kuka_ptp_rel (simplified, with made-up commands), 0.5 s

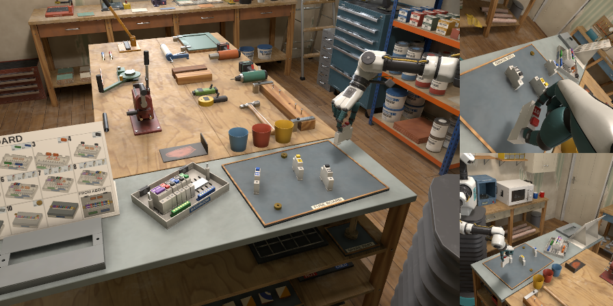R joints 0 77 85 110 -73 -68, 375 -519 164, 1 0 -100, 54 84 0, 26, tips 15 18 124, 15 72 125, 7 45 63, -10 43 56, -22 42 51. Torso joints 454. Base. Camera 332 757 812, 30 -79 -53, -94 -35 -1

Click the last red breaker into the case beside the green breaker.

PTP_REL {A1 -0.80, A2 0.84, A3 0.51, A4 0.97, A5 0.59, A6 0.21}
GRIP(10.6)
SET_base({forward 69.7, left -6.0, turn_left 11.48})
